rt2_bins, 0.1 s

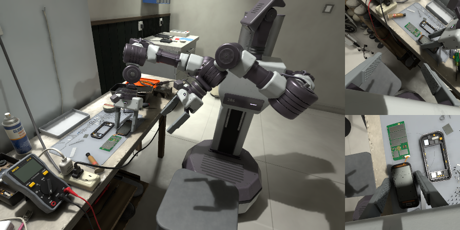R 463 -454 11, 39 3 -92, 8 -100 0, 63. L 472 -264 112, 34 -54 -77, -85 -53 0, 104. Camera 1000 -83 484, -81 -25 -53, -33 94 7

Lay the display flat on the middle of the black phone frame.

0 128 128 128 128 128 128 99 128 128 128 128 128 128 0
